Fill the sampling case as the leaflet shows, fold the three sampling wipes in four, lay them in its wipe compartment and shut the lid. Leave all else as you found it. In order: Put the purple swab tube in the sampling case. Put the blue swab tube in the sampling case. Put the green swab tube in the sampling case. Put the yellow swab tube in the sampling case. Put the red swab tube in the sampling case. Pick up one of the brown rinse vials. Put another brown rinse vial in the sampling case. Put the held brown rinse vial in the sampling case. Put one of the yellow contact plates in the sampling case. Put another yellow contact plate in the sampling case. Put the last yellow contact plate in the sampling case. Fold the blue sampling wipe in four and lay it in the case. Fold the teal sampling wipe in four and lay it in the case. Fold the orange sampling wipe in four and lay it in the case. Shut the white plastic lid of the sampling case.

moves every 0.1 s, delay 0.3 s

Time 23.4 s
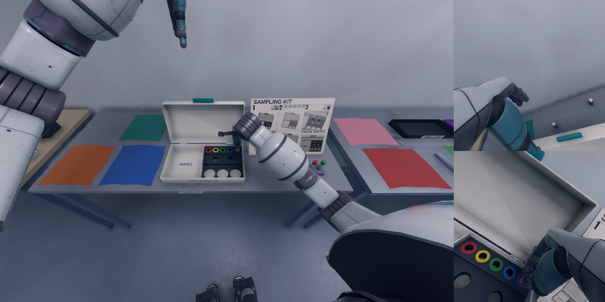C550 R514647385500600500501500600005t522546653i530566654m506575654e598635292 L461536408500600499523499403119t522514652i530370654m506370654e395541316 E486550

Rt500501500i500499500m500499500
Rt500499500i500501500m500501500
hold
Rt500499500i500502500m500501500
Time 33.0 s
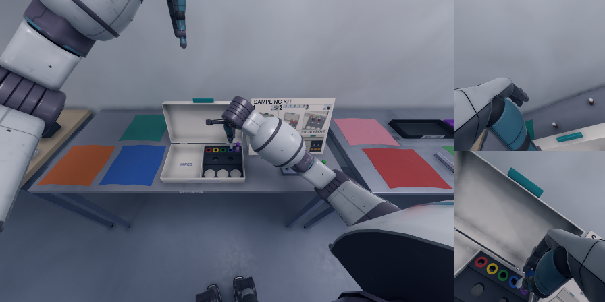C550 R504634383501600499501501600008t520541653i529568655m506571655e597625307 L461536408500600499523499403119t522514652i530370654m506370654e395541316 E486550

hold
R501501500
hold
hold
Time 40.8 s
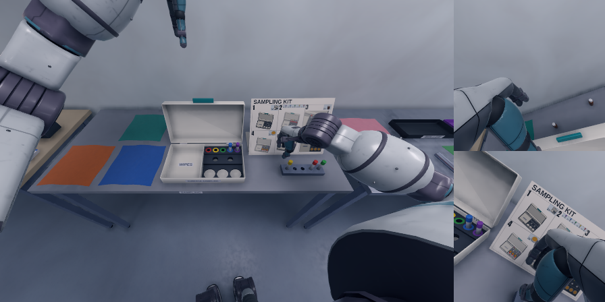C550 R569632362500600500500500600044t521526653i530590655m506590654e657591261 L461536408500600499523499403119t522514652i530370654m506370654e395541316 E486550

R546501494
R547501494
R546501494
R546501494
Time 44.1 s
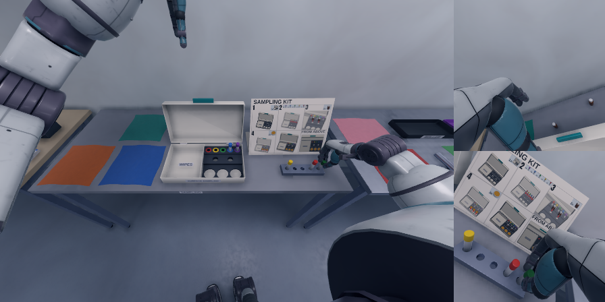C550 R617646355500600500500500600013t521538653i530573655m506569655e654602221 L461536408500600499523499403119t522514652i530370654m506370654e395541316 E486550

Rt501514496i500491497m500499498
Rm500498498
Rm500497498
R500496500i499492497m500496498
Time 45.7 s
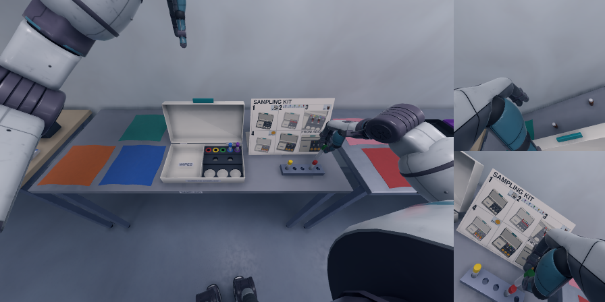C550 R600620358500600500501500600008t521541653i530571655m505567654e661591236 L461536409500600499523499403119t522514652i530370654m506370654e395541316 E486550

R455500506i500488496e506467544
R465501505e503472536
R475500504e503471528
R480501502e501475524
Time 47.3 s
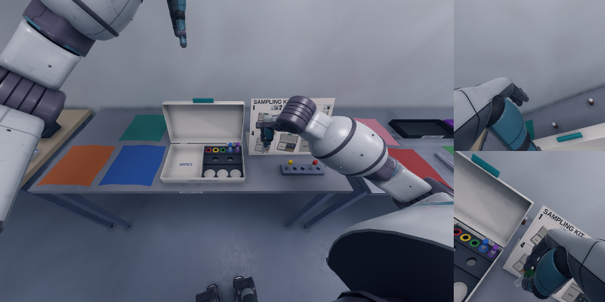C550 R538621367500600499501501600008t521541653i530572655m506567654e634607291 L461536408500600499523499403119t522514652i530370654m506370654e395541316 E486550

R454501507t503515496
R454501506t502513496i500489496e456511526
R454501507t502512497i499490497m500497499
R455504511
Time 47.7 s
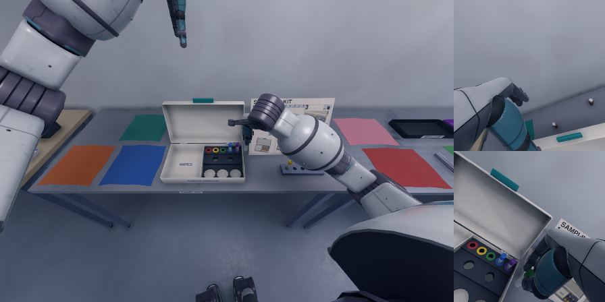C550 R518622370500600499501501600008t521541653i531571655m506567654e614616304 L461536408500600499523499403119t522514652i530370654m506370654e395541316 E486550

R460510516501500500500t502511497i499491497
R473518524t502513496i499489496
R486525528t503515496i499488495m500496498
R495528524t503516495
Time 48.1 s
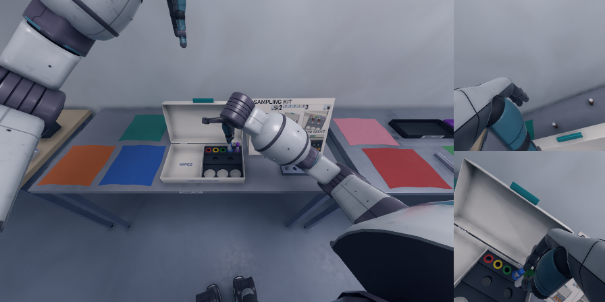C550 R498624375500600499502501600008t521541653i530571655m506567654e595620313 L461536408500600499523499403119t522514652i530370654m506370654e395541316 E486550

R499527515e503504494
R501521507
R502512502
R501506500t503515496
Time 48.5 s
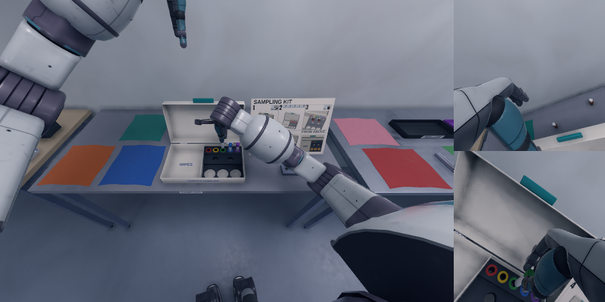C550 R494635384500600499501501600008t521541653i530571655m506567654e591622313 L461536408500600499523499403119t522514652i530370654m506370654e395541316 E486550

Rt502510497i499491497m500498499
hold
hold
R501501499
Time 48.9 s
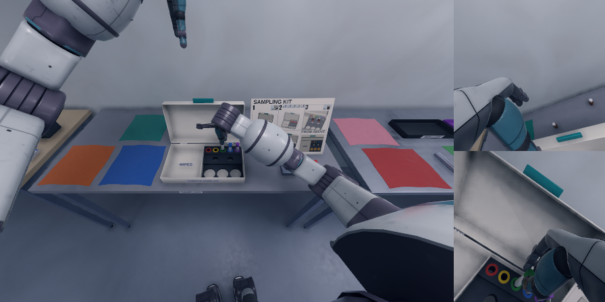C550 R494638385500600500501500600008t521541653i530571655m506567654e592623312 L461536408500600499523499403119t522514652i530370654m506370654e395541316 E486550

R500501499501500500500
R500502500
R500502500502500499500
R501502499502500499500
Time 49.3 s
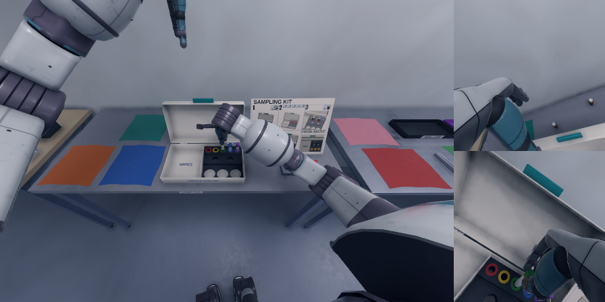C550 R494639385500600500501500600008t521541653i530572655m505567654e592623311 L461536408500600499523499403119t522514652i530370654m506370654e395541316 E486550

R500502499502500500500
R500502500
R500501500501500500500
hold
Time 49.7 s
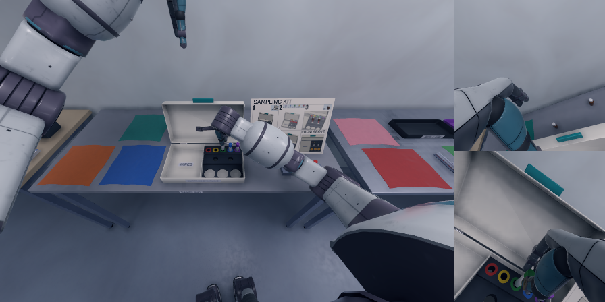C550 R495640385501600503501497600008t521541653i530572655m505567654e593623310 L461536408500600499523499403119t522514652i530370654m506370654e395541316 E486550

hold
R500501500
R500503500
R500504500
R500504500
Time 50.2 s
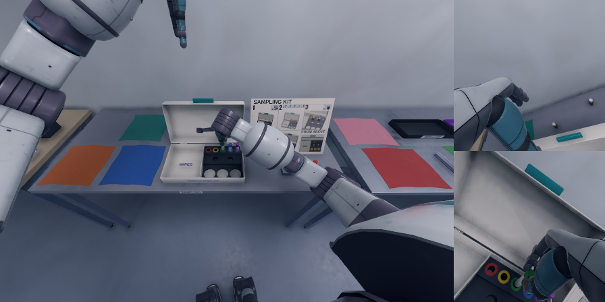C550 R495640385501600504501496600008t521541653i530572655m505567654e593623310 L461536408500600499523499403119t522514652i530370654m506370654e395541316 E486550

R500504500
R500504500
R500504500
R500505500
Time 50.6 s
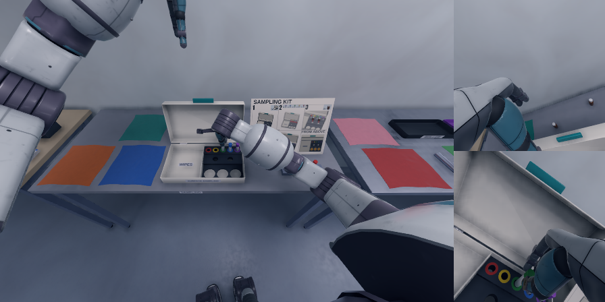C550 R495642385501600504501496600008t521541653i530572655m505567654e593624309 L461536408500600499523499403119t522514652i530370654m506370654e395541316 E486550

R500505500
R500504500
R500504500
R500504500
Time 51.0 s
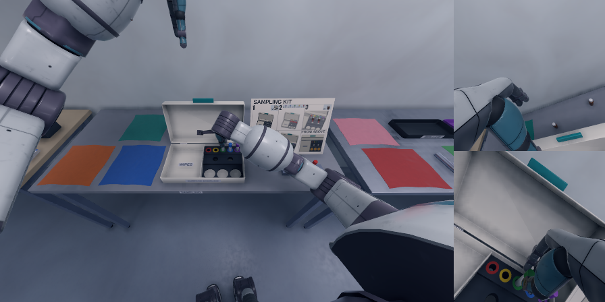C550 R495644385501600504501496600008t521541653i530572655m505567654e593625309 L461536408500600499523499403119t522514652i530370654m506370654e395541316 E486550

R499504500
R499504500501500500500
R500504500
R501504500
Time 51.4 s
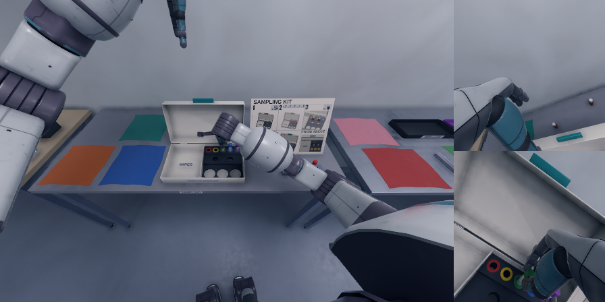C550 R495646385501600504501496600008t521541653i530572655m505567654e593625308 L461536408500600499523499403119t522514652i530370654m506370654e395541316 E486550

R500504500
R500504500
R500503500
R500500500t501511497i500490496m501498499
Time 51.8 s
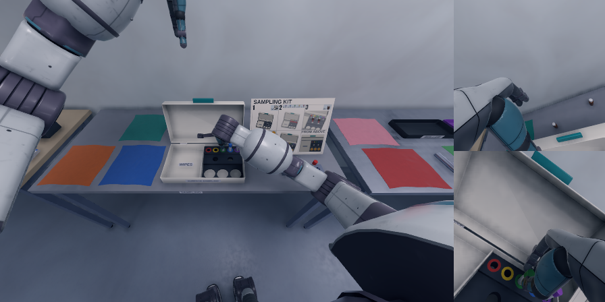C550 R494647385501600505501495600008t521541653i530572655m505567654e594626307 L461536408500600499523499403119t522514652i530370654m506370654e395541316 E486550

Rt501512497i500489496
hold
hold
hold
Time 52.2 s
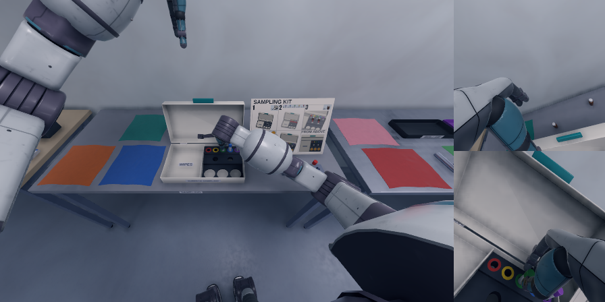C550 R494648385501600505501495600008t521541653i530571655m506567654e594626307 L461536408500600499523499403119t522514652i530370654m506370654e395541316 E486550

hold
Rt501509498i499493498m500498499
Rt500502500i500498500m500499500
Rt500499500i500501500m500501500
hold
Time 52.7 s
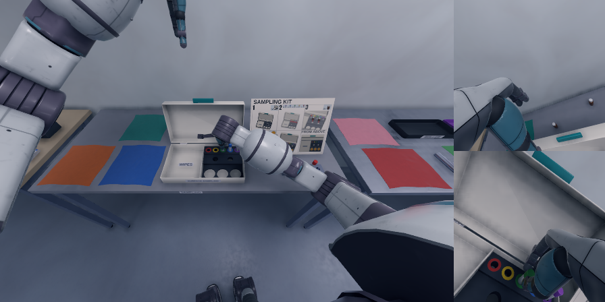C550 R494648385501600505501495600008t521541653i530571655m506568654e594626307 L461536408500600499523499403119t522514652i530370654m506370654e395541316 E486550

Rt500499500m500501500
Ri500501500m500501500
Rt500497500i500503500m500504500
R500500499t501492500i500509500m500511500
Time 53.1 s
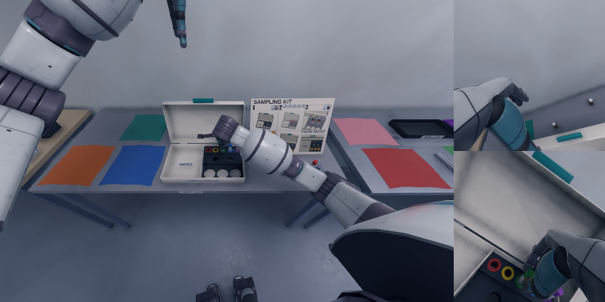C550 R494648385501600505501495600012t521539653i531573655m506569654e594626307 L461536408500600499523499403119t522514652i530370654m506370654e395541316 E486550

Rt501493500i499509499m500514500
R500500500t501497500i499506500m500509500
Rt500501500
Rt500503500
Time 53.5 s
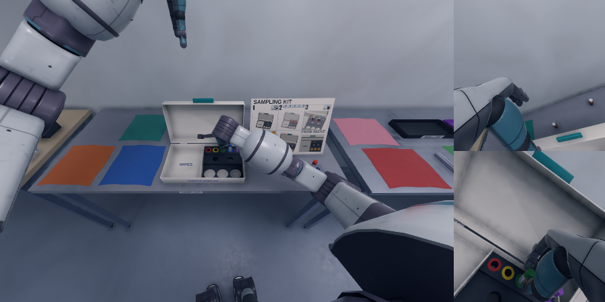C550 R494648385501600505501495600026t521533653i530580655m506578654e594626307 L461536408500600499523499403119t522514652i530370654m506370654e395541316 E486550

Ri500499500m500499500
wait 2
R500495500
R500489500
R501479499
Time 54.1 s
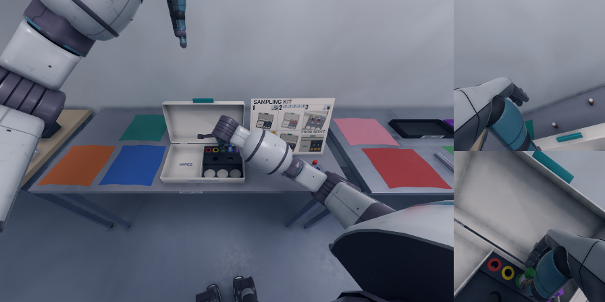C550 R494648385501600505501495600026t521535653i530581655m506581654e594626307 L461536408500600499523499403119t522514652i530370654m506370654e395541316 E486550

R503473496
R513475486499500500500
R523482475497499500500
R531488470497499500500e531493488
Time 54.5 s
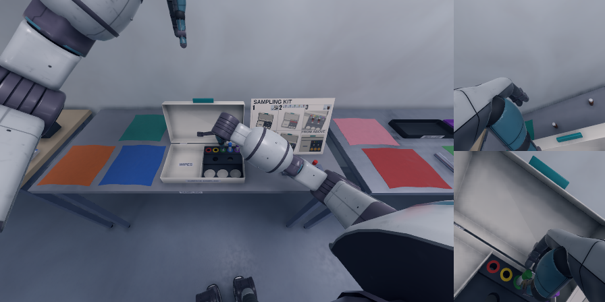C550 R495641385500600505501495600026t521535653i530581655m506581654e593624309 L461536408500600499523499403119t522514652i530370654m506370654e395541316 E486550

R535491471497500500500t500498500i500502500m500502500e536491485
R540495476497500500500t500494500i500505500m500506500
R543497482t500491500i500509500m500509500
R545499487
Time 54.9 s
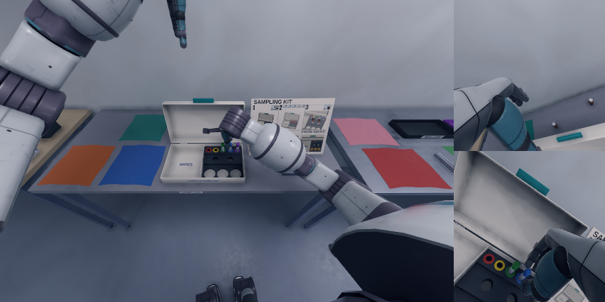C550 R505633374500600502501498600026t521535653i530581655m506581654e606621304 L461536408500600499523499403119t522514652i530370654m506370654e395541316 E486550

R546500490
R546500491
R546500491e546470473
R546500491e547464472
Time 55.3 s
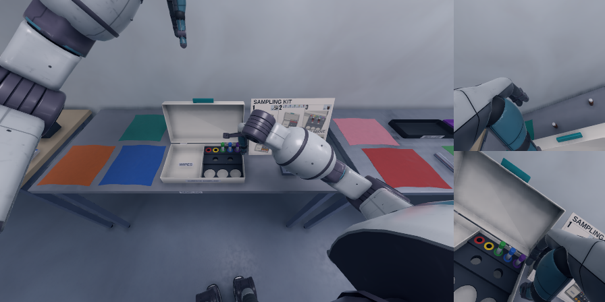C550 R524632366500600501500499600043t521527653i530590655m506590654e625615293 L461536408500600499523499403119t522514652i530370654m506370654e395541316 E486550

R546500491
R547501491499500500500
R546501491
R539500492
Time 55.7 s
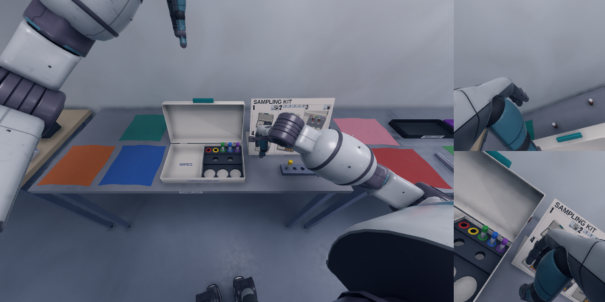C550 R544632362500600501500499600044t521526653i530590655m506590654e646600279 L461536408500600499523499403119t522514652i530370654m506370654e395541316 E486550

R532500493
R529501495500501500500
R526504496e518431496
R522507496e511423506
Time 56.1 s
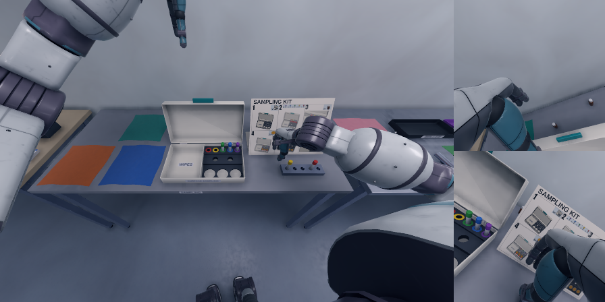C550 R562632358500600500500500600044t521526653i530590655m506590654e661576269 L461536408500600499523499403119t522514652i530370654m506370654e395541316 E486550

R519509496e503421514
R518511496e498433514
R513519497e499478505
R506526499e502524495
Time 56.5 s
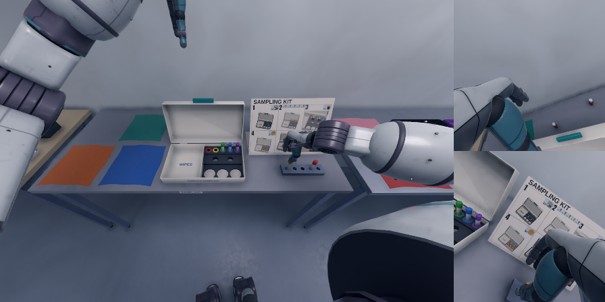C550 R572634356500600501501499600044t521526653i530590655m506590654e666544270 L461536408500600499523499403119t522514652i530370654m506370654e395541316 E486550

R502525499
R501515500500500500500
R499507500
hold
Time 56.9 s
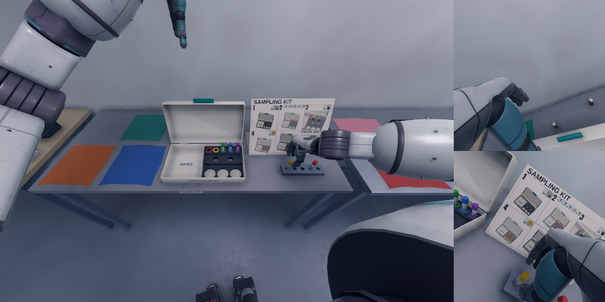C550 R577643355500600500501500600044t521526653i530590655m506590654e666546270 L461537408500600499523499403119t522514652i530370654m506370654e395542316 E486550

hold
hold
R500500500t500503500i500498500m500499500
R499500500t500506500i500495500m500496500
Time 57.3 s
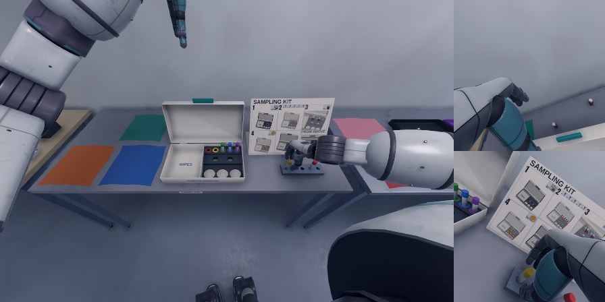C550 R576646355500600500501500600044t521526653i530590655m506590654e666549269 L461536408500600499523499403119t522514652i530370654m506370654e395541316 E486550

Rt500506500i500494500
R499500500t500505500i500494500m500496500
Rt500504500i500494500m500496500
Rt500504500i500494500m500496500
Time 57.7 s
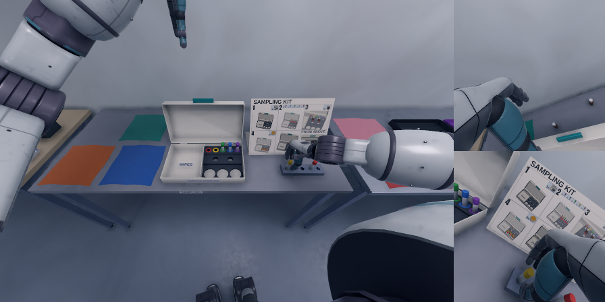C550 R576646355500600500501500600038t521529653i530587655m506588654e666551269 L461536408500600499523499403119t522514652i530370654m506370654e395541316 E486550

Rt500504500i500494500m500496500
Rt500504500i500494500m500496500
Rt500504500i500494500m500496500
Rt500504500i500494500m500496500
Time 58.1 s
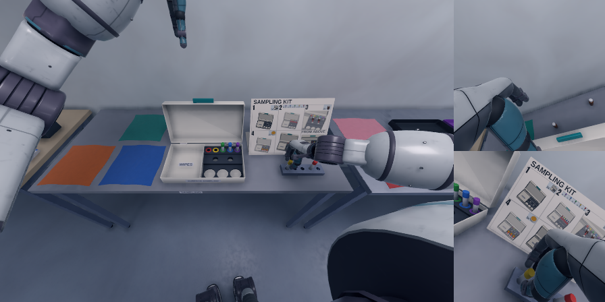C550 R576646355500600500501500600027t522534653i530580655m506583654e666551268 L461536408500600499523499403119t522514652i530370654m506370654e395541316 E486550

Rt500504500i500494500m500496500
Rt500504500i500494500m500496500
Rt499500500i500499500m500496501
Ri500500499m500496500
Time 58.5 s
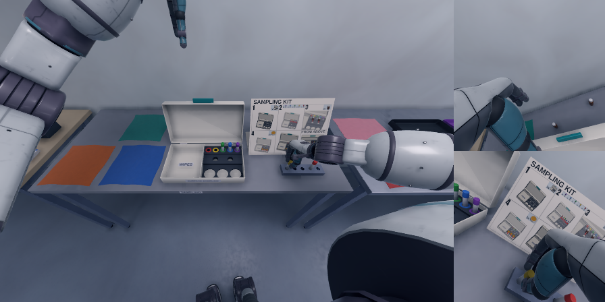C550 R576646355500600500501500600017t522539653i530573655m506578654e666551268 L461536408500600499523499403119t522514652i530370654m506370654e395541316 E486550

Rm500495500
Rm500494500
Rm500495500
Rt501506498i500497499m500500499
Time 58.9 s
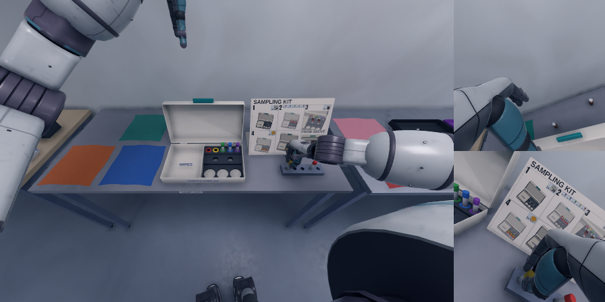C550 R576646355500600500501500600014t521539654i530572655m506574655e666551268 L461536408500600499523499403119t522514652i530370654m506370654e395541316 E486550

Rt501513497i500493498m500499498
Rt502519495i500490497m500497498
Rt501513497i500493498m500496498
Rt501510497
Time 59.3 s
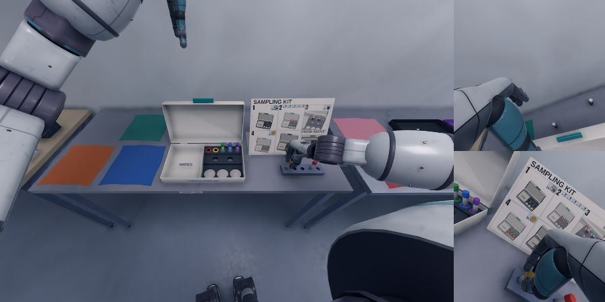C550 R576646355500600500501500600011t521540653i530571654m506571655e666551268 L461536408500600499523499403119t522514652i530370654m506370654e395541316 E486550

Rm501495497
Re500495502
hold
hold
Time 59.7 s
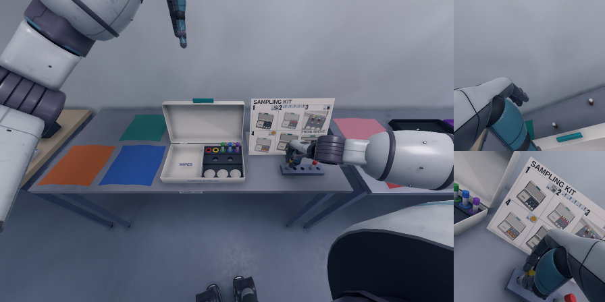C550 R576646355500600500501500600008t522543653i530570654m505572655e666551268 L461536408500600499523499403119t522514652i530370654m506370654e395541316 E486550

Re499497501
hold
hold
hold
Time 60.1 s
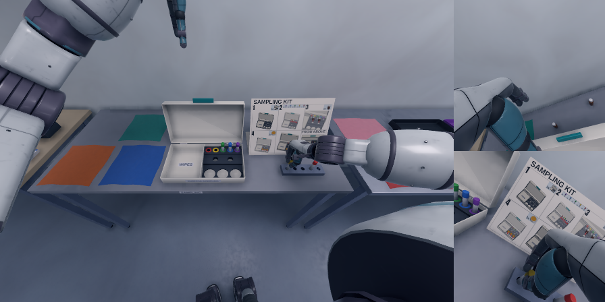C550 R576646355500600500501500600008t522542653i530570654m506572654e666549269 L461536408500600499523499403119t522514652i530370654m506370654e395541316 E486550

Re498497501
R499500500
hold
hold
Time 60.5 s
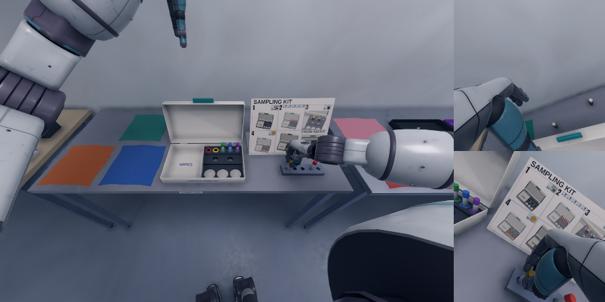C550 R576646355500600500501500600008t522542653i530570654m506572654e666548270 L461536408500600499523499403119t522514652i530370654m506370654e395541316 E486550

hold
Re500496501
hold
hold
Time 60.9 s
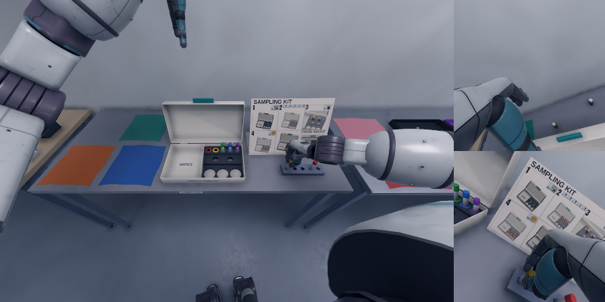C550 R576646355500600500501500600008t522542653i530570654m506572654e666549270 L461536408500600499523499403119t522514652i530370654m506370654e395541316 E486550

hold
hold
R500496499
R500489500
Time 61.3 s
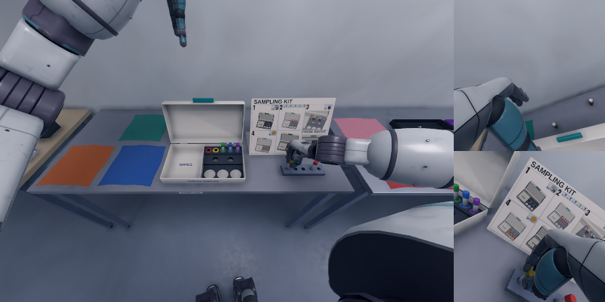C550 R576645355500600500501500600008t522542653i530570654m506572654e666547269 L461535408500600499523499403119t522514652i530370654m506370654e395541316 E486550

R500479500e502485497
R500470500e502484493 Le499498497
R499460501t500510497i499493497m500495498e502484492
R496451501e504484491
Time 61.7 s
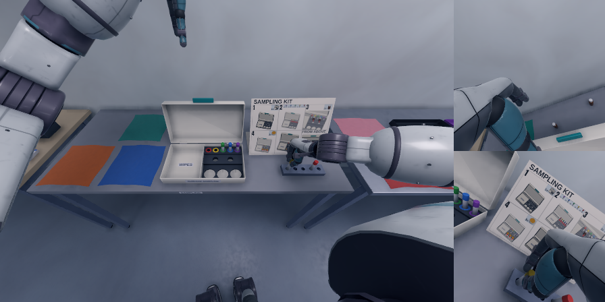C550 R576641355500600500501500600008t522542653i530570654m506572654e666544269 L461536408500600499523499403119t522514652i530370654m506370654e395541316 E486550

R484442505
R468446506i500494498
R454463508i500493498
R451488509t501512496i500492497
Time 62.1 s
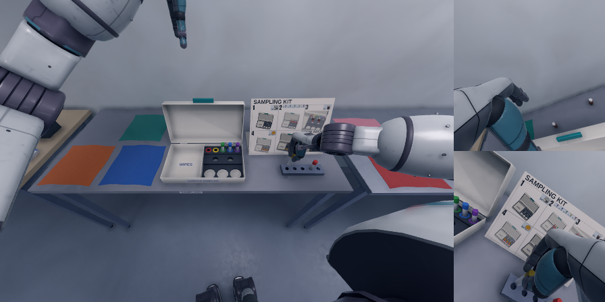C550 R574629356500600500501500600008t521542653i530570654m506572654e667540268 L461536408500600499523499403119t522514652i530370654m506370654e395541316 E486550

R452502509t501514496i499491497m501494498
R453502510
R453501509
R453501508m500493497e462542540
